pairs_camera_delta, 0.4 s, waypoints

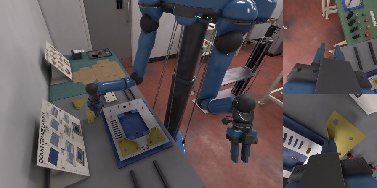R -303 142 1041, -4 77 64, -94 -24 24, 2. L 394 260 604, -3 100 7, -100 -3 -1, 30. Base. Camera 861, 3 -77 -64

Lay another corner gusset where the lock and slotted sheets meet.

R: position x=+93 y=-31 z=+13 rotation rx=+0.4 ry=+0.5 rz=-0.1 grip=-2 | L: position x=+1 y=+0 z=+0 | base forward=+0 left=+0 turn_left=+0.1
